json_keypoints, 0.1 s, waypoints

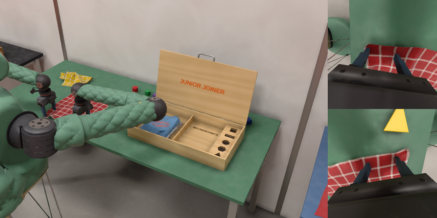R 572 54 13, 0 0 -100, -100 -8 0, 69. L 534 299 13, 0 0 -100, 100 7 0, 69. Base. Camera -533 -1178 1172, 70 43 -56, 52 -85 0
{"right": {"points": [572.4, 53.5, 133.2, 616.4, 57.2, 13.1, 527.7, 50.0, 13.4]}, "left": {"points": [534.2, 299.4, 133.3, 578.1, 302.4, 13.1, 489.2, 295.9, 13.5]}, "base": [0.0, 0.0, 0.000]}

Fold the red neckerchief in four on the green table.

{"right": {"points": [573.6, 53.4, 130.2, 615.6, 57.0, 9.4, 527.0, 50.1, 11.1]}, "left": {"points": [535.1, 299.2, 129.9, 577.0, 302.9, 9.0, 488.0, 296.3, 10.9]}, "base": [0.0, 0.6, 0.000]}
